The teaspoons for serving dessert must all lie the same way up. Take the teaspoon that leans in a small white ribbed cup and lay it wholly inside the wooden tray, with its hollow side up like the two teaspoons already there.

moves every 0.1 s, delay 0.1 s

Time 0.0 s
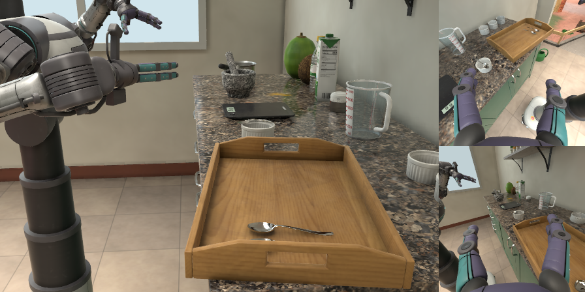C520 R469529424540507592592498460083t500450596i508549597m492549597e398540388 L450523545559550437423513438083t500550596i508451597m492451597e390536598

hold
L503502499500499500500t500496500i500504500m500504500
L509505498500498501500t500493500i500507500m500507500
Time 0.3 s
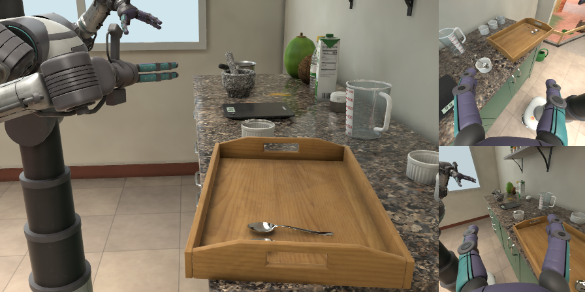C520 R469529425539507592592498461083t500450596i508549597m492549597e398540388 L451523544560550437423513437083t500549596i508452597m492452597e390536598

L518511497501496503500t500490500i500510500m500510500
L528517496501494505500t500489500i500510500m500510500
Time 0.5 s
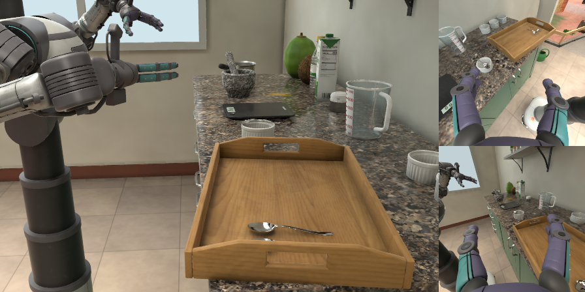C520 R469529424540507592592498460083t500450596i508549597m492549597e398540388 L455525544560551439425512435074t500543596i508458597m492458597e392534598

L537523494501491506500t500491500i500511500m500511500
L543527493501490506500t500493500i500511500m500511500
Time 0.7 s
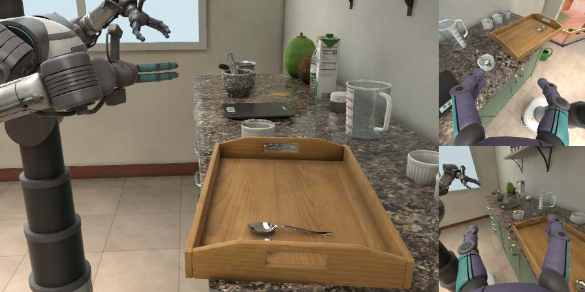C520 R469529424540507592592498460083t500450596i508549597m492549597e398540388 L463530543562555443429509430061t500537596i508464597m492464597e396528599

L545528492501489506500t500495500i500511500m500511500
L546529492501489506500t500495500i500511500m500511500
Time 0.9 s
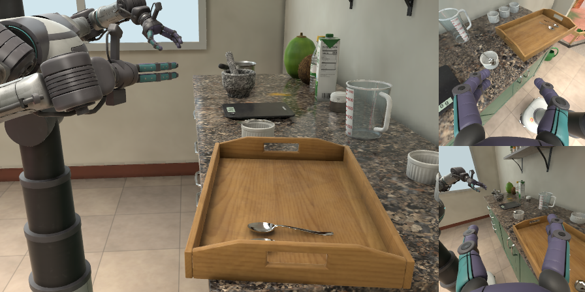C520 R469529424540507592592498460083t500450596i508549597m492549597e398540388 L473537541563558449434506425051t500533596i508471597m492471597e404521598

L546529493501489506500t500494500i500511500m500511500
L545529493501488506500t500493500i500507500m500507500
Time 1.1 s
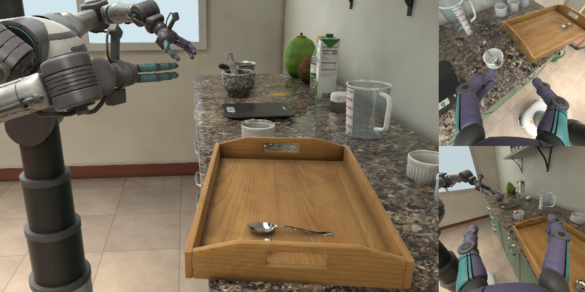C520 R469529424540507592592498460083t500450596i508549597m492549597e398540388 L483543539564562455440503420042t500530596i508477597m492477597e414515595

L545528492501488505500t500492500i500505500m500505500
L546529492501488505500t500492500i500504500m500504500e546495475
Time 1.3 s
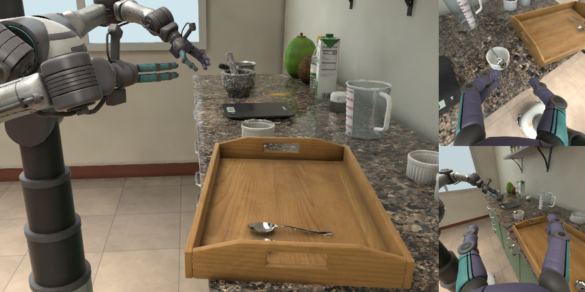C520 R469529424540507592592498460083t500450596i508549597m492549597e398540388 L493550537566565461448502415034t500526597i508480597m492480597e424511590

L546529492501488505500t500495500e545505472
L546528492501488504500t500494500
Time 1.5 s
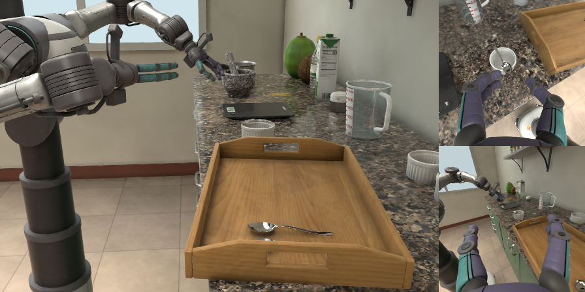C520 R469529424540507592592498460083t500450596i508549597m492549597e398540388 L503557535566568468456501410028t500522597i508483597m492483597e434512584

L543526492501489504500t500496499i500503499m500503499
L538524493501490503500t500490497i500508498m500508498
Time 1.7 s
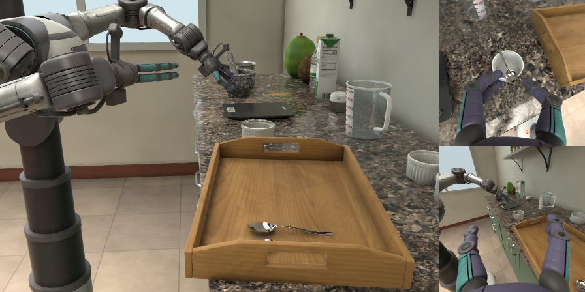C520 R469529424540507592592498460083t500450596i508549597m492549597e398540388 L511561534566569472461500408025t500520597i508483597m492483597e439513580

L530518496501492502500t500498500i500500499m500500499
L520511498500494502500i500498500m500498500
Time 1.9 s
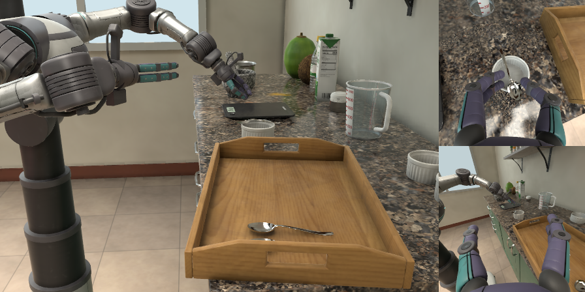C520 R469529424540507592592498460083t500450596i508549597m492549597e398540388 L520567532567572478469500405016t500514595i508487596m492487596e448517570

L510506499
Li500498501m500498501
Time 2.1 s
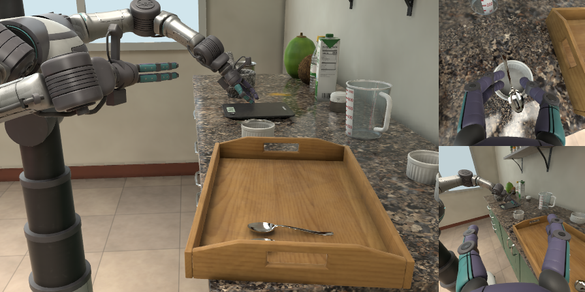C520 R469529424540507592592498460083t500450596i508549597m492549597e398540388 L522569532566572480472499404020t500516596i508485596m492485596e450518568

hold
L500499500
hold
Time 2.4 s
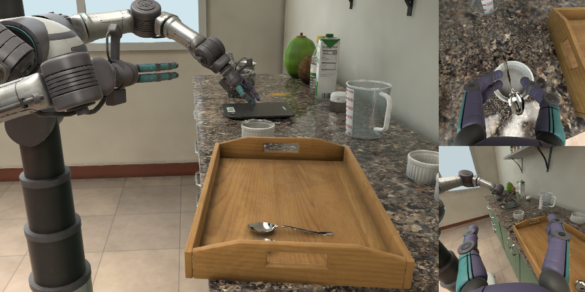C520 R469529424540507592592498460083t500450596i508549597m492549597e398540388 L523569532566572480472500404022t500517596i508484597m492484597e450518567

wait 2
L500502500
L502506500
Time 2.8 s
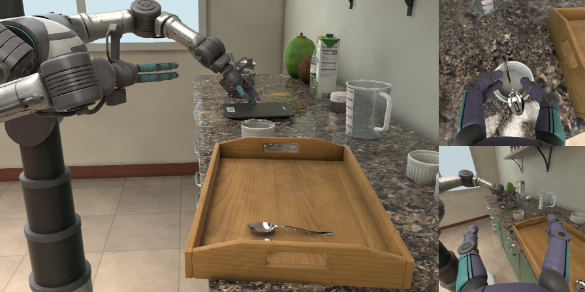C520 R469529424540507592592498460083t500450596i508549597m492549597e398540388 L523569532566572480472500404022t500517596i508484597m492484597e450518567

L503511500
L503514500
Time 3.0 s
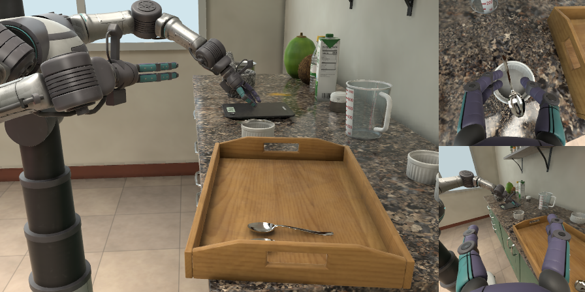C520 R469529424540507592592498460083t500450596i508549597m492549597e398540388 L523572532566572480472500404022t500517596i508484597m492484597e450520566

L504516499
L504518499501499500500
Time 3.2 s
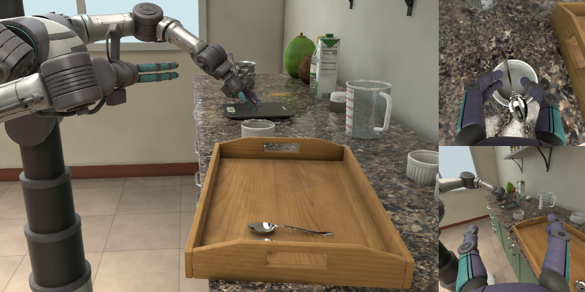C520 R469529424540507592592498460083t500450596i508549597m492549597e398540388 L524575532566572480472500404022t500517596i508484597m492484597e451522565

L504515499
L503511499
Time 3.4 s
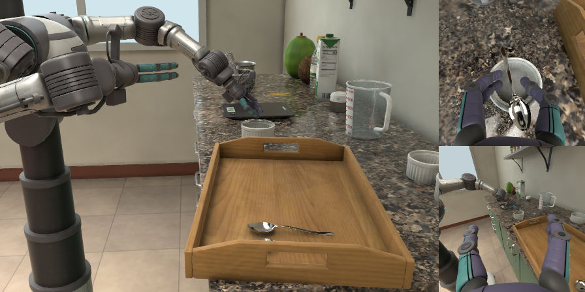C520 R469529424540507592592498460083t500450596i508549597m492549597e398540388 L525579531567572481472500404022t500517596i508484597m492484597e452524563

L501507500
L501504500
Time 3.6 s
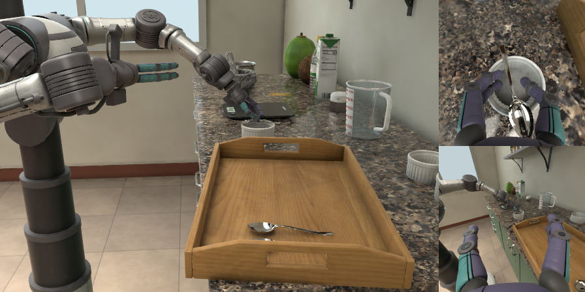C520 R469529424540507592592498460083t500450596i508549597m492549597e398540388 L525581531567572481472500404022t500517596i508484597m492484597e453525563

hold
hold
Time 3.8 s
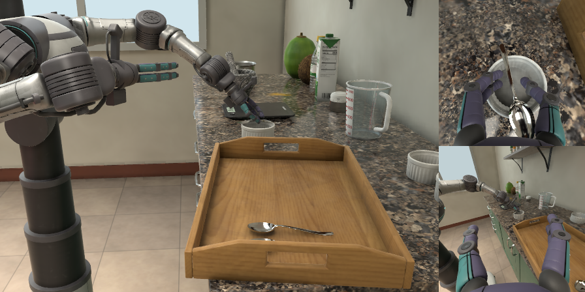C520 R469529424540507592592498460083t500450596i508549597m492549597e398540388 L526581531567572481472500404022t500517596i508484597m492484597e453526562

hold
Lt500496500i500504500m500504500
Lt500494500i500505500m500505500
Lt500494500i500505500m500505500
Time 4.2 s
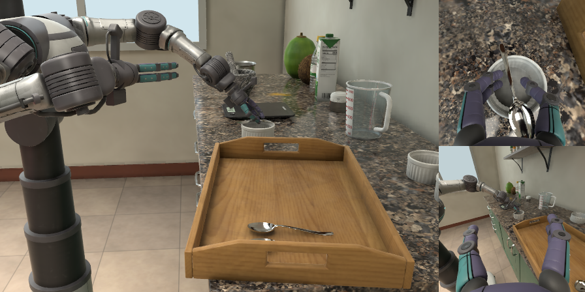C520 R469529424540507592592498460083t500450596i508549597m492549597e398540388 L526581531567572481472500404018t500515596i508485597m492485597e453526562

Lt500494500i500506500m500506500
Lt500494500i500505500m500505500
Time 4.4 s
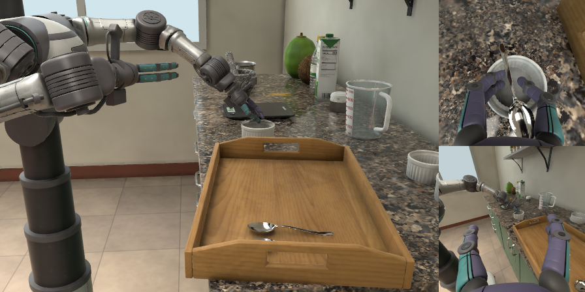C520 R469529424540507592592498460083t500450596i508549597m492549597e398540388 L526581531567572481472500404012t500511596i508488597m492488597e453526562

Lt500494500i500506500m500506500
Lt500494500i500506500m500506500
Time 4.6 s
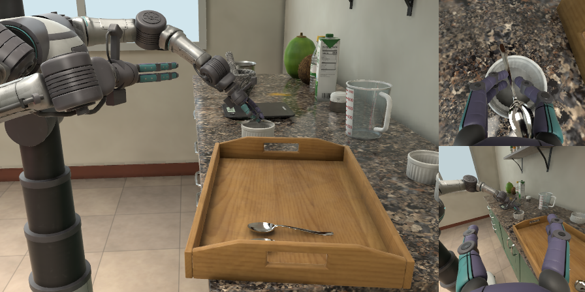C520 R469529424540507592592498460083t500450596i508549597m492549597e398540388 L526581531567572481472500404005t500507596i508491597m492491597e453526562

Li500506500m500506500
L499498500t500497499i500502499m500503499
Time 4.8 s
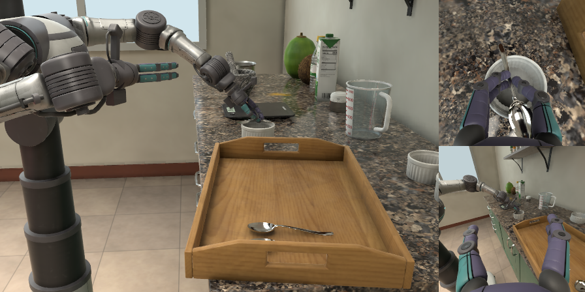C520 R469529424540507592592498460083t500450596i508549597m492549597e398540388 L526581531567572481472500404000t500505597i508495597m492493598e453526562

L499495500t500493496i500503498m500506497
L498488500t500492495i500503497m500506496
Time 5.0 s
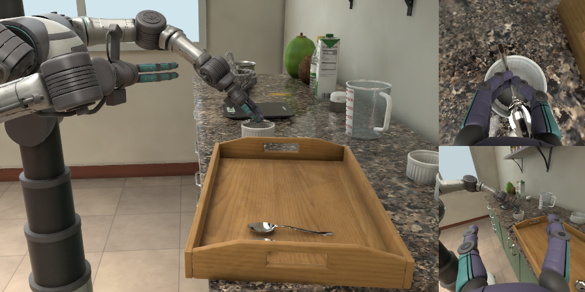C520 R469529424540507592592498460083t500450596i508549597m492549597e398540388 L526581531567572481472500404000t500504597i508497597m492494598e453525563

L496479498t500492496i500505498m500506497
L494473497t500494497
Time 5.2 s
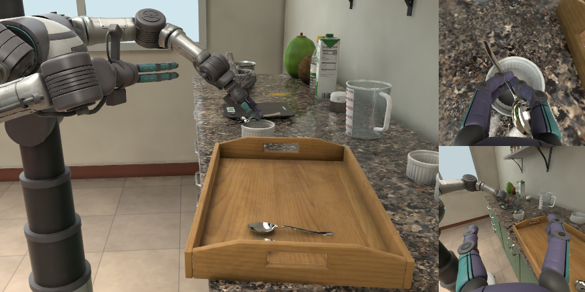C520 R469529424540507592592498460083t500450596i508549597m492549597e398540388 L525577531567572481472500404000t500501595i508497596m492497596e452522564

L492471497t500495498
L492475497
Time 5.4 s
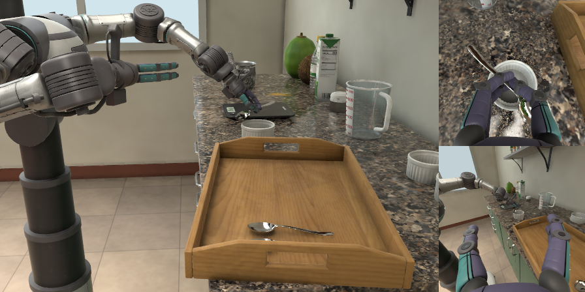C520 R469529424540507592592498460083t500450596i508549597m492549597e398540388 L524571530567572481472501404000t500501595i508497596m492498596e451518566

L494481498
L496489498
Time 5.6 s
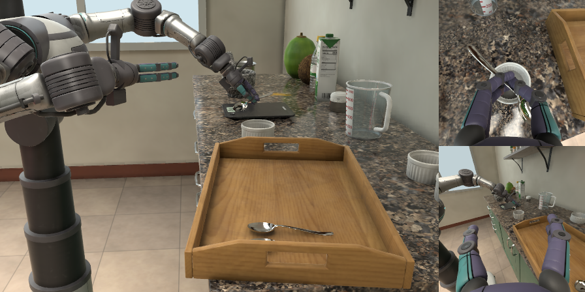C520 R469529424540507592592498460083t500450596i508549597m492549597e398540388 L522566530567572481472501404000t500501595i508498596m492498595e450515567

L498496499
hold
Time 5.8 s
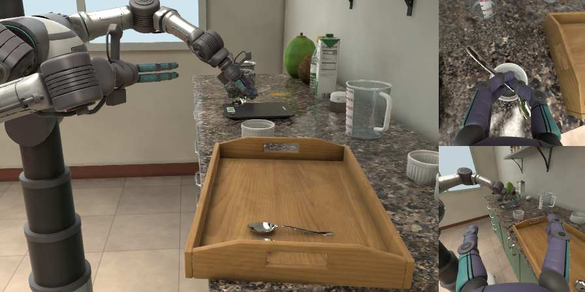C520 R469529424540507592592498460083t500450596i508549597m492549597e398540388 L521564529567572481472501404000t500500595i508498596m492498595e449515567

hold
L500500495500501499500
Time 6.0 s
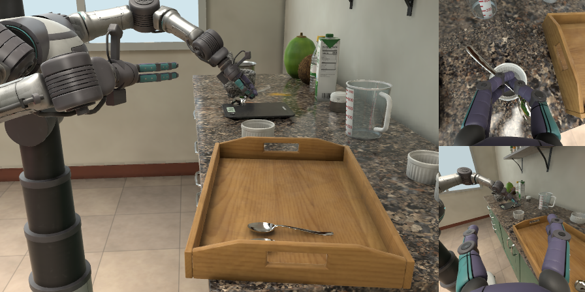C520 R469529424540507592592498460083t500450596i508549597m492549597e398540388 L521564529567572481472500404000t500500595i508498596m492499595e449515567

L500500488499502499500
L499501477499504499500
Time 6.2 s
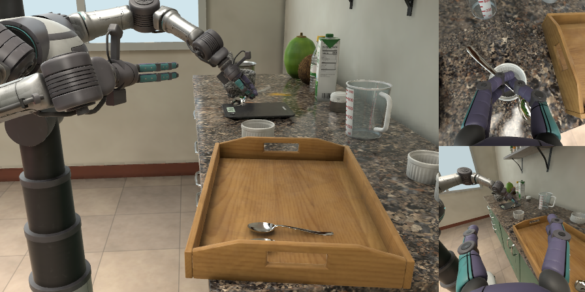C520 R469529424540507592592498460083t500450596i508549597m492549597e398540388 L521564528567572480471500404000t500500595i508498596m492499595e450515566

L499503467500505499500
L500504457499507499500
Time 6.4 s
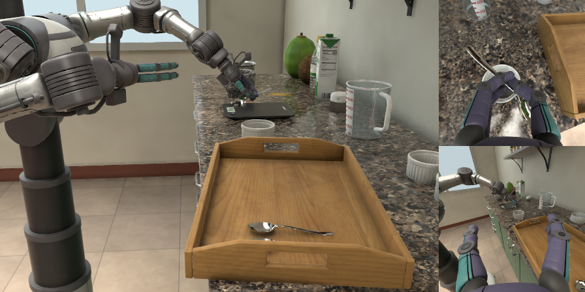C520 R469529425540507592592498460083t500450596i508549597m492549597e398540388 L521564524567571478469500405000t500500595i508498596m492499595e451515564

L500504450499508498500e512508472
L499504447499508498500e512512469
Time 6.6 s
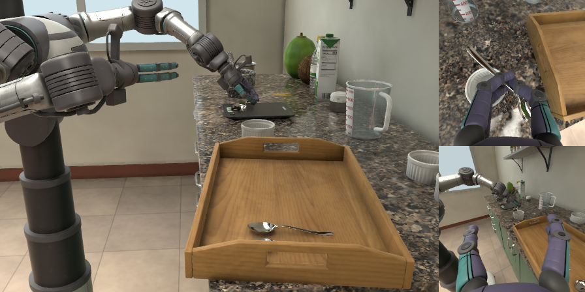C520 R469529424540507592592498460083t500450596i508549597m492549597e398540388 L521566512566570473463500407000t500500595i508497596m492499595e454517556

L499506447499508498500e510512466
L499510450499507498500
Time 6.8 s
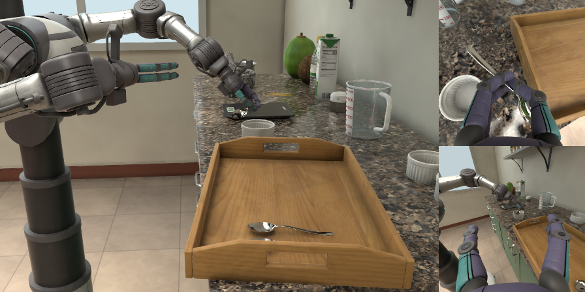C520 R469529424540507592592498460083t500450596i508549597m492549597e398540388 L521567500565569469457500410000t500500595i508497596m492499595e456519548

L500514455499506498500
L500519461499505499500
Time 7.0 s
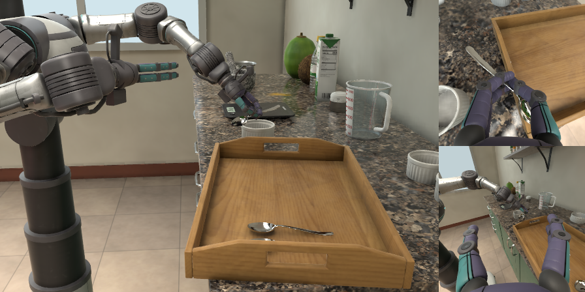C520 R469529424540507592592498460083t500450596i508549597m492549597e398540388 L520569489565568465453500412000t500500595i508497596m492499595e457523540

L499524466499504499500
L499527473500503499500
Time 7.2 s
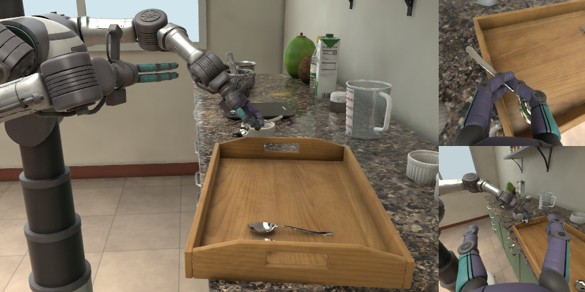C520 R469529424540507592592498460083t500450596i508549597m492549597e398540388 L520574480564567462450500414000t500500595i508497596m492499595e457527533

L500526479500502500500
L500523485500502500500
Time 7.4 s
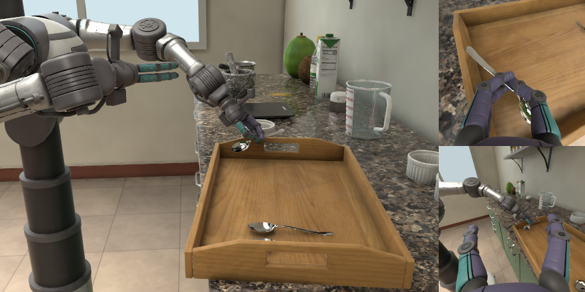C520 R469529424540507592592498460083t500450596i508549597m492549597e398540388 L520580475563567461448500415000t500500595i508497596m492499595e456533527

L500520490
L500515495
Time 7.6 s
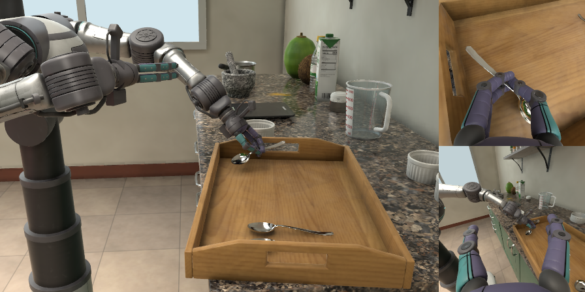C520 R469529424540507592592498460083t500450596i508549597m492549597e398540388 L520585472563567460447500415000t500500595i508497596m492499595e454537523

L500510499
L500506501
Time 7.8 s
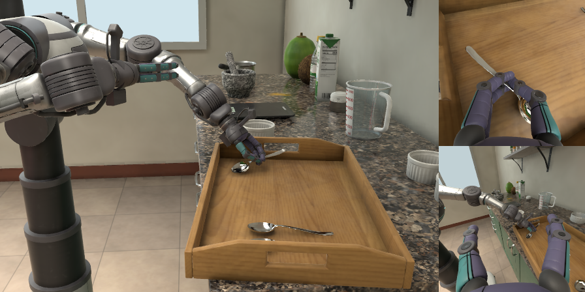C520 R469529424540507592592498460083t500450596i508549597m492549597e398540388 L520588471563567460447500415000t500500595i508497596m492499595e453540521

L499503500t500498499i500502499m500501500
L500501500m500500501
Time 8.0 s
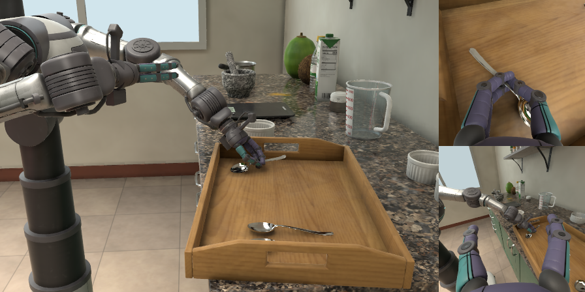C520 R469529424540507592592498460083t500450596i508549597m492549597e398540388 L520589471563567460447500415000t500500595i508497596m492499595e453540521

hold
hold
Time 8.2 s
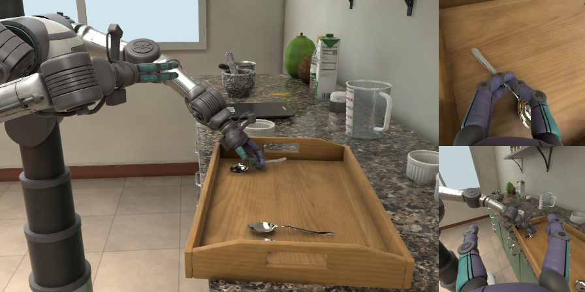C520 R469529424540507592592498460083t500450596i508549597m492549597e398540388 L520590471563567460447500415000t500501595i508497596m492499596e453541521

Lt500498499i500502499
Lt500504500i500497500m500495500
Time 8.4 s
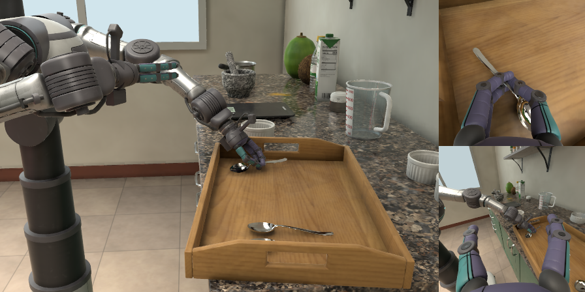C520 R469529424540507592592498460083t500450596i508549597m492549597e398540388 L520590471563567460447500415000t500501595i508497596m492498596e453540521

Lt500516502i500487501m500485501
Lt500523501i500480501m500479501
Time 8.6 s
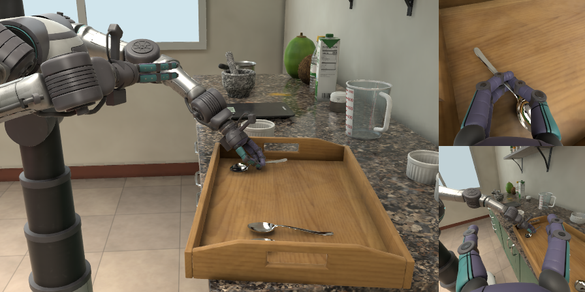C520 R469529424540507592592498460083t500450596i508549597m492549597e398540388 L520590471563567460447500415000t500501595i508496596m492498596e453540521

Lt500520500i500482500m500482500
hold
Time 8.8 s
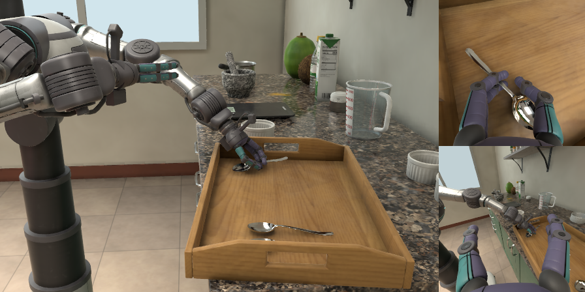C520 R469529424540507592592498460083t500450596i508549597m492549597e398540388 L520590471563567460447500415023t500517597i508483597m492484597e453540521

hold
Li500498500
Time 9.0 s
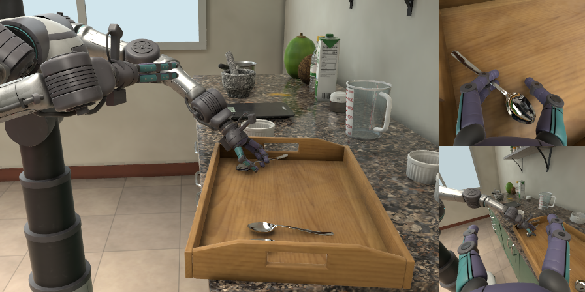C520 R469529424540507592592498460083t500450596i508549597m492549597e398540388 L520590471563567460447500415034t500523596i508478597m492478597e453540521

hold
L499497501
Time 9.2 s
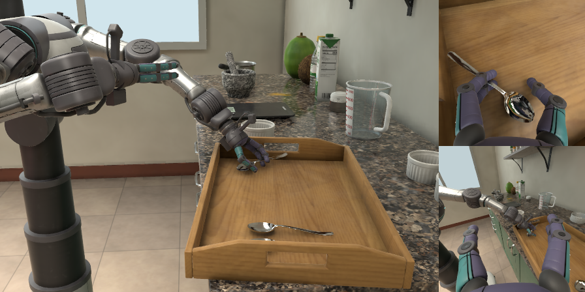C520 R469529424540507592592498460083t500450596i508549597m492549597e398540388 L520590471563567460447500415038t500525596i508476597m492476597e453540521

L498493502
L497485504
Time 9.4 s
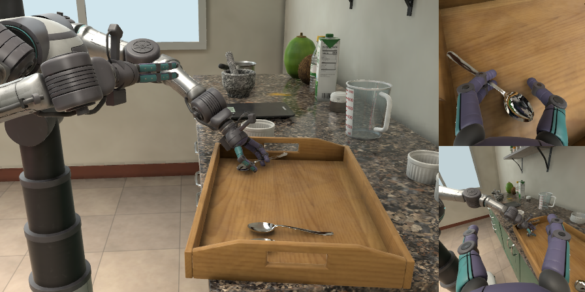C520 R469529424540507592592498460083t500450596i508549597m492549597e398540388 L520589471563567460447500415038t500525596i508476597m492476597e454539522

L494478506
L491469507
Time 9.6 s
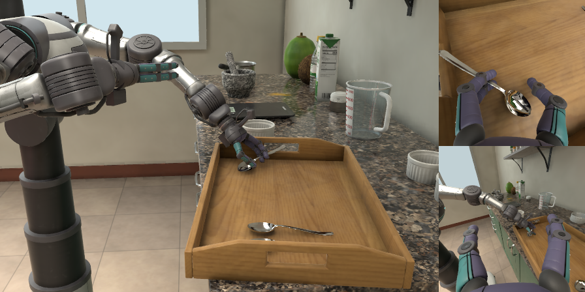C520 R469529424540507592592498460083t500450596i508549597m492549597e398540388 L519586472563567460447500415038t500525596i508476597m492476596e455536524

L488463507
L487464506
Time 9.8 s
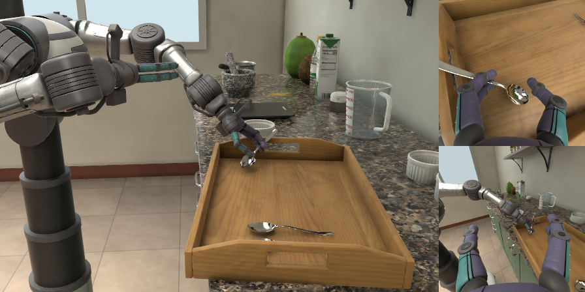C520 R469529424540507592592498460083t500450596i508549597m492549597e398540388 L518580474563567460447500415038t500525596i508476597m492476596e457530529

L488469505
L491477503
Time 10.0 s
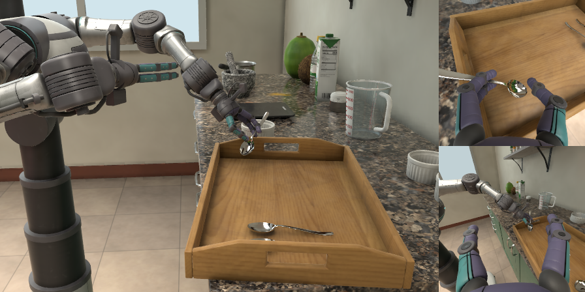C520 R469529424540507592592498460083t500450596i508549597m492549597e398540388 L514570475563567460447500415038t500525596i508476597m492476596e457520535

L494485502
L497493501m500500501
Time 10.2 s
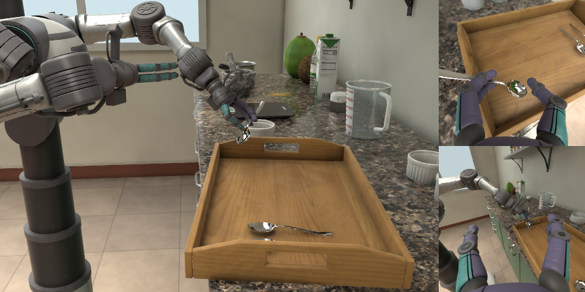C520 R469529424540507592592498460083t500450596i508549597m492549597e398540388 L512566476563567460447500415038t500525596i508476597m492476596e457517537

hold
hold
